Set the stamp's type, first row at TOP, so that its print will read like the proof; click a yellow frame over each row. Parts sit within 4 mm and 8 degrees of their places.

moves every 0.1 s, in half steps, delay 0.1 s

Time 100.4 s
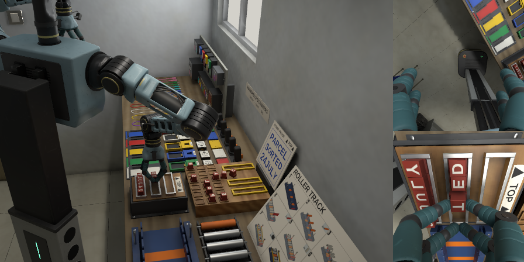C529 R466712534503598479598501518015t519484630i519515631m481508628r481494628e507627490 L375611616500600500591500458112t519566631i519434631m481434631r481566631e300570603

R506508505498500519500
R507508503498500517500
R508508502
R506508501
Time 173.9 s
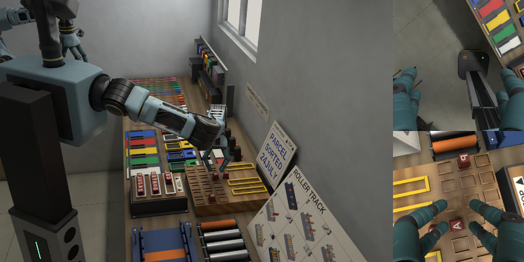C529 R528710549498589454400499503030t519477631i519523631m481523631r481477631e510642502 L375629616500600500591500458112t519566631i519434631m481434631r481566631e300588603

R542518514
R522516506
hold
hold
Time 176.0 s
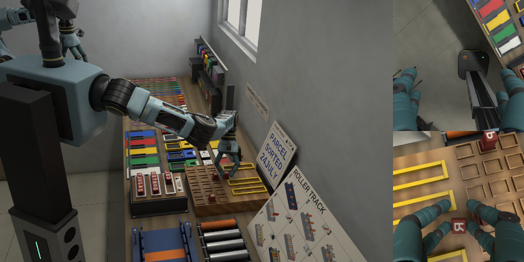C529 R538718552498589455400500505019t519483631i519518631m481518631r481482631e508647511 L375629616500600500591500458112t519566631i519434631m481434631r481566631e300588603

R499496497t500519490i500471484m500470484r500529484
R499482497t500515493i500477487m500473486r500527486
R496464498t500492504i500511505m500500501r500500501
R493444497t500491504i500512505
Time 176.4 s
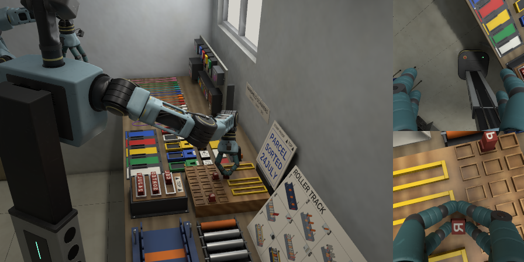C529 R538718552498589454400500504000t519493627i519504626m481515630r481485630e508646510 L375629616500600500591500458112t519566631i519434631m481434631r481566631e300588603

R483434494
R460444483500498500500r500502500
R429460472500496500500r500503500
R399480460500490500500
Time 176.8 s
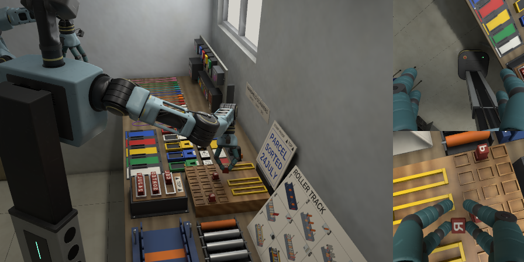C529 R536709552498589455400500504013t519485631i519514630m481517632r481483631e510643507 L375629616500600500591500458112t519566631i519434631m481434631r481566631e300588603

R378490454500486500500t500501500m500497499r500504500
R365496448499482502500
R359498447499482502500m500496499r500504499
R355498446498482504500
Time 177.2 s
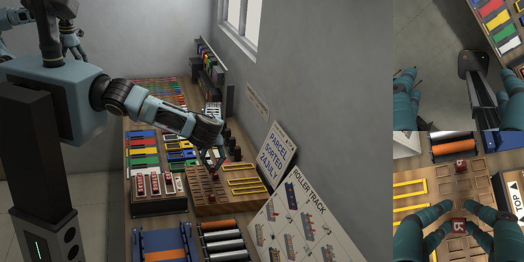C529 R520707546502589455400501498014t519485631i519515631m481517632r481483632e511639496 L375629616500600500591500458112t519566631i519434631m481434631r481566631e300588603

R355498446498482504500r500504498
R359500447498482504500m500495498
R365502448499484502500r500505498
R381508456499488502500
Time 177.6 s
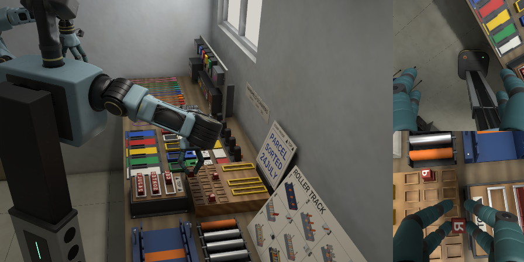C529 R499707538507589455401501487014t519485631i519515631m481517632r481484632e511637491 L375629616500600500591500458112t519566631i519434631m481434631r481566631e300588603

R404516465499492502500m500495498
R433526479
R461530490m500494498
R480524495r500506498
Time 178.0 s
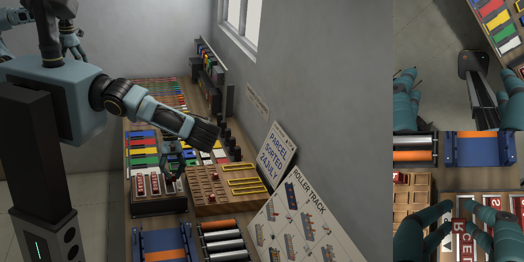C529 R483709532509589455402501482014t519485631i519515631m481516631r481484632e509640490 L375629616500600500591500458112t519566631i519434631m481434631r481566631e300588603

R492514498
hold
hold
Rm500493498r500507497
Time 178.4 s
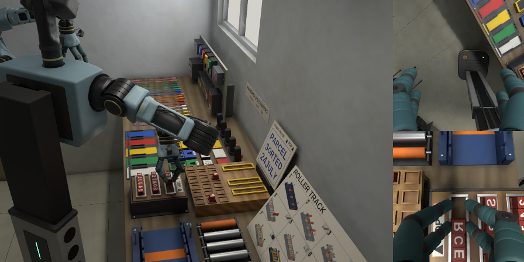C529 R481712532508589455402500482014t519485631i519515631m481516631r481484632e509642491 L375629616500600500591500458112t519566631i519434631m481434631r481566631e300588603

hold
R500500500499500502500
R501500503498498508500
R502500505498496514500m500492498
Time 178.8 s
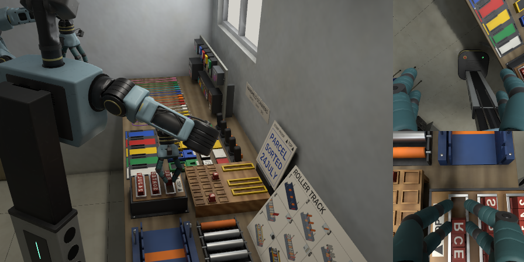C529 R481712532508589455402500482014t519485631i519515631m481516631r481484631e509642491 L375629616500600500591500458112t519566631i519434631m481434631r481566631e300588603

R504502506496496518500
R505504504497498516500r500507498
R505506503
R506508501m500492497
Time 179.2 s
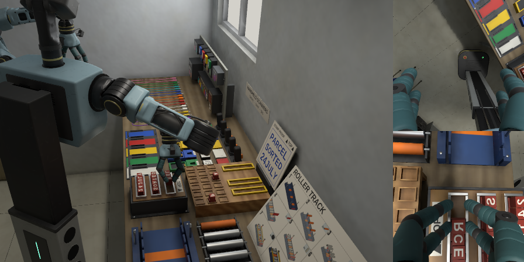C529 R481712533502588453402492480014t519485631i519515631m481516632r481484631e509642491 L375629616500600500591500458112t519566631i519434631m481434631r481566631e300588603

R501510498502498496500r500508497
R496512498503498488500m500491497
R493514497503500484500
R492514498504500482500
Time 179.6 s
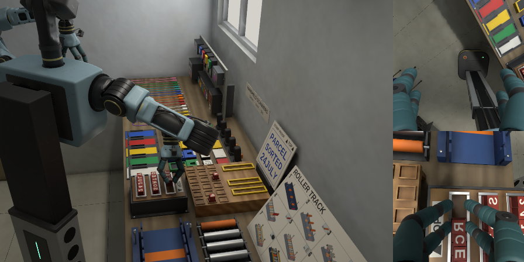C529 R482714533502589454402492480014t519485631i519515631m481516631r481484631e509642491 L375629616500600500591500458112t519566631i519434631m481434631r481566631e300588603

R492512498503500484500r500508497
R495508497
Rr500509498
Rm500490497
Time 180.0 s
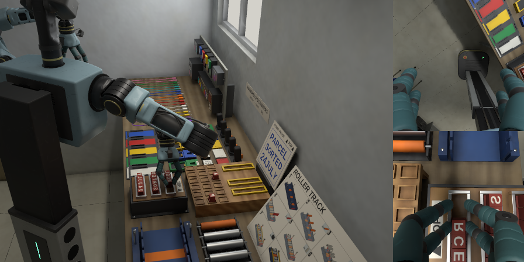C529 R481715533509589455402500480014t519485631i519515631m481516631r481484631e508645492 L375629616500600500591500458112t519566631i519434631m481434631r481566631e300588603

hold
hold
Rr500510497
Rt500492500i500508500m500499497r500501497
Rm500500497r500500497
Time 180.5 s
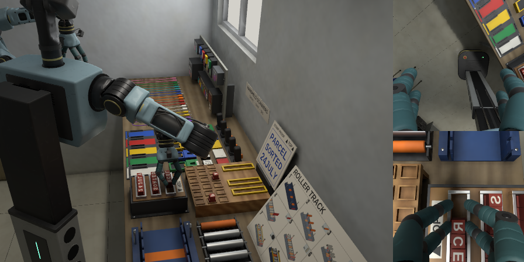C529 R481715533510589455402501480014t519485631i519516631m481516631r481484632e508645492 L375629616500600500591500458112t519566631i519434631m481434631r481566631e300588603

Rt500493500m500502497r500499497
Rm500502499r500498498
Rm500503500r500497499
Rm500504501r500496501
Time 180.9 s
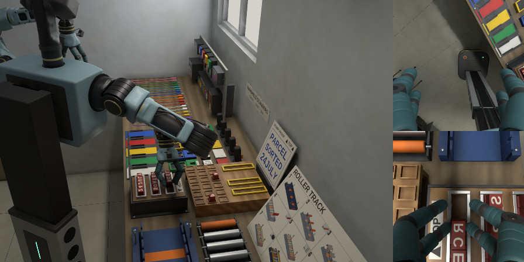C529 R481716533510589455402501480029t519477631i519523631m481518629r481482629e508645492 L375629616500600500591500458112t519566631i519434631m481434631r481566631e300588603

R498494499m500505502r500496502
R500478500
R506464501499500502500
R522456506r500499501
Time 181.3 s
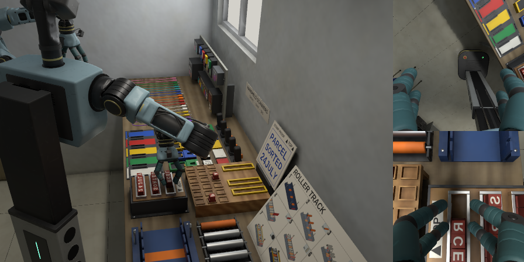C529 R481714533510589455402501480030t519477631i519523631m481522631r481478630e508645492 L375629616500600500591500458112t519566631i519434631m481434631r481566631e300588603

R547460514
R582472528
R612484539
R635492547502502501500
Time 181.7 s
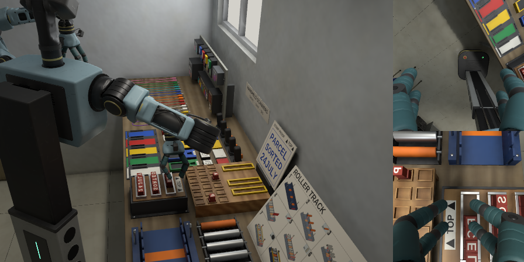C529 R488709536509589455402500480030t519477631i519523631m481523631r481477631e509641492 L375629616500600500591500458112t519566631i519434631m481434631r481566631e300588603

R643496549
R647498549
R639502547
R624508542
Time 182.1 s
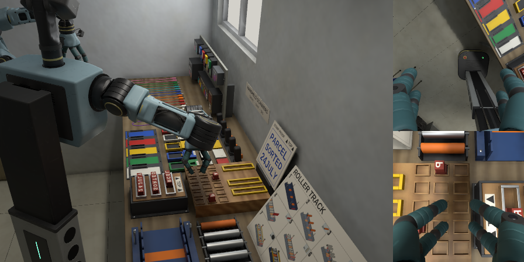C529 R510708543508589455402499481030t519477631i519523631m481523631r481477631e510639494 L375629616500600500591500458112t519566631i519434631m481434631r481566631e300588603

R602514534
R571522523
R542526514
hold
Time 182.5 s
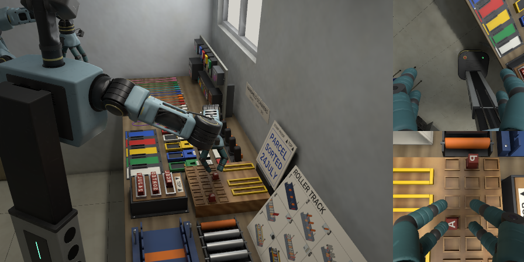C529 R525711549508589455402499481030t519477631i519523631m481523631r481477631e510642500 L375629616500600500591500458112t519566631i519434631m481434631r481566631e300588603

hold
hold
hold
R499500497
hold
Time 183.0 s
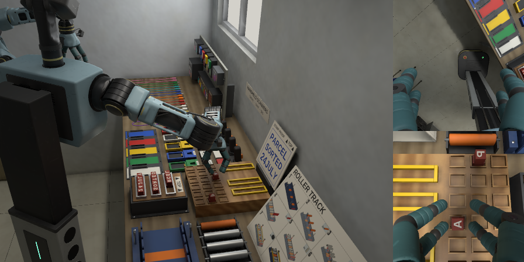C529 R527713549509589455402500481030t519477631i519523631m481523631r481477631e510643501 L375629616500600500591500458112t519566631i519434631m481434631r481566631e300588603

R499504497
R501512498
R501522498500502500500
R501528498
R498528499
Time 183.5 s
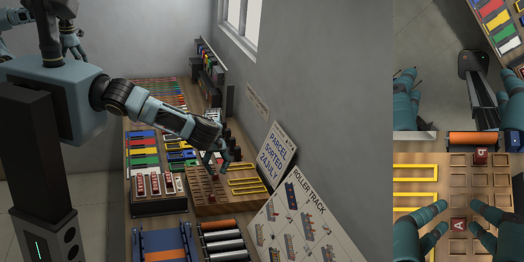C529 R527715549508589455402500481030t519477631i519523631m481523631r481477631e509644502 L375629616500600500591500458112t519566631i519434631m481434631r481566631e300588603

R498520499
R498510499
hold
hold
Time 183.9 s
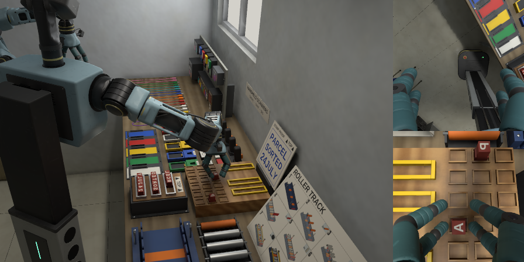C529 R527718549508589455402500481030t519477631i519523631m481523631r481477631e509645503 L375629616500600500591500458112t519566631i519434631m481434631r481566631e300588603

hold
Rt500504500i500496500m500496500r500505500
hold
Rt500504500i500496500m500495500r500505500
Rt500504500i500496500m500496500r500505500
Rt500504500i500496500m500496500
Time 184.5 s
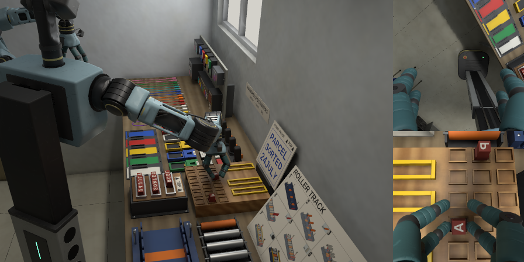C529 R527718549508589455402500481022t519481631i519520631m481519631r481482631e509645502 L375629616500600500591500458112t519566631i519434631m481434631r481566631e300588603

Rt500501500i500498500m500499500r500501500
Rt500504498i500493497m500492497r500509496
Rt500511495i500483493m500481492r500520491
R498492499t500517492i500474487m500472486r500528485
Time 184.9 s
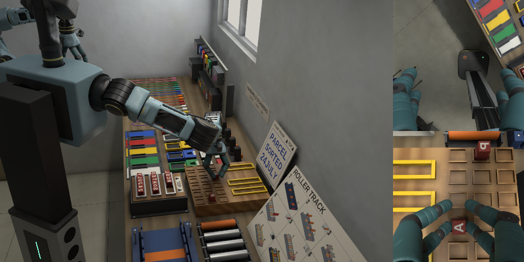C529 R527718549508589455402500481013t519485630i519515630m481517631r481484631e509645502 L375629616500600500591500458112t519566631i519434631m481434631r481566631e300588603

R498476499t500515493i500477487m500471484r500529484
R496456498t500507496i500487493m500474486r500526486
R492440494t500501500i500498499m500483493r500517493
R477438487t500494502i500507503m500493497r500508497
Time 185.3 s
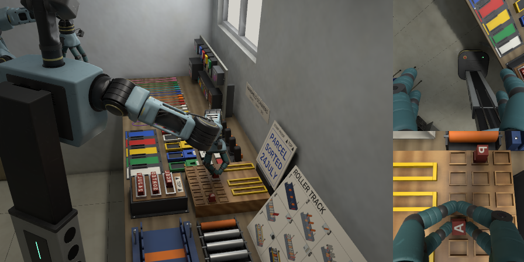C529 R527714550508589455402500481000t519493627i519504625m481515630r481485630e509644502 L375629616500600500591500458112t519566631i519434631m481434631r481566631e300588603

R450450474t500491503i500512504m500498499r500503499
R422466460t500492503
R396482445t500499501i500501501m500490497r500509497
R378492436t500510496i500486494m500479491r500521491
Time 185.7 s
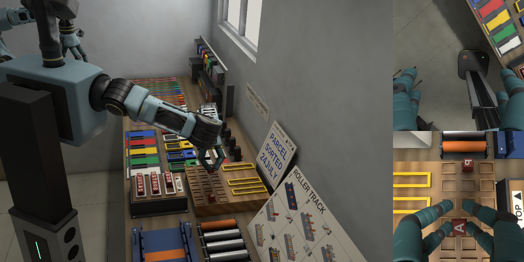C529 R520707546509589456402500481013t519484630i519514629m481517630r481485630e511640497 L375629616500600500591500458112t519566631i519434631m481434631r481566631e300588603

R368496429t500520490i500472484m500467481r500533481
R363498429t500519490i500473483m500465479r500534479
R365500430t500510494i500485490m500469482r500530482
R372502434t500503498i500494496m500477489r500522489
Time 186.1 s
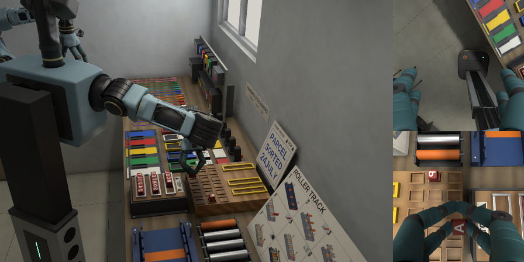C529 R501707536510589456402501481000t519493626i519503625m481516630r481486630e511635490 L375629616500600500591500458112t519566631i519434631m481434631r481566631e300588603

R389508444499502502500t500497501i500503501m500486495r500513494
R413516456t500491504i500513505m500496499r500503499
R442526474t500491503i500513504m500497499r500502499
R467528486t500495502i500508503m500495498r500505498
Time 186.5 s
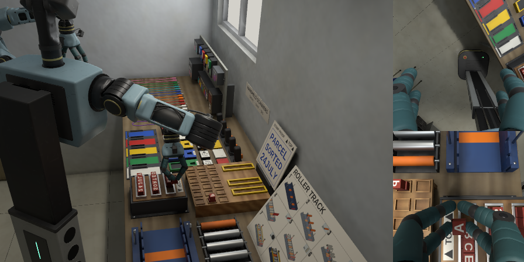C529 R485708528509589456402501481005t519487629i519509627m481517631r481485631e510634487 L375629616500600500591500458112t519566631i519434631m481434631r481566631e300588603

R485522495t500507497i500491495m500482492r500518492
R492512498t500518492i500475487m500469484r500531483
Rt500526485i500465475m500458471r500542470
Rt500517490i500475483m500461474r500539473
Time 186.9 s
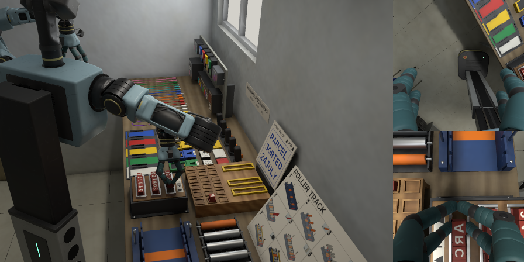C529 R482711527508589455402500482000t519493626i519504624m481515630r481485630e510637487 L375629616500600500591500458112t519566631i519434631m481434631r481566631e300588603

Rt500511494i500484490m500466480r500534479
Rt500505497i500492495m500474486r500526486
R500500500500500504500t500499500i500501500m500483492r500518492
R502502501498500513500t500492503i500510504m500492497r500508497
R505504503497500521500t500489504i500515505m500498499r500503499
R505506503497500521500t500493503i500511504m500495498r500505498
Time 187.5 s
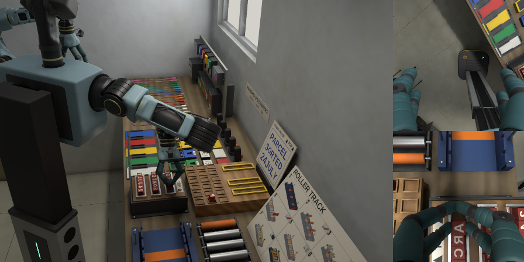C529 R482711527507589455402498481000t519490627i519505625m481516630r481485630e510637487 L375629616500600500591500458112t519566631i519434631m481434631r481566631e300588603

R505508503498500517500t500507497i500492496m500480491r500520491
R506508501t500521489i500472483m500465479r500535479
R505508498499500502500t500529481i500460468m500454464r500545463
R499510497501500494500t500519488i500472478m500457467r500543466
